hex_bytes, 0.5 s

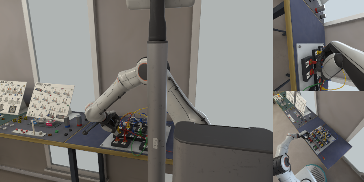R -121 560 1092, 59 78 20, -32 -1 95, 0, tips 24 56 155, 26 75 157, 9 62 105, -14 57 94, -31 55 84. Base. Camera 1477, -1 26 97, 100 2 0

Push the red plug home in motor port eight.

83E7E588C800800800FF383895A70984F6C17068028027A08027FE79D8108197AC800800800
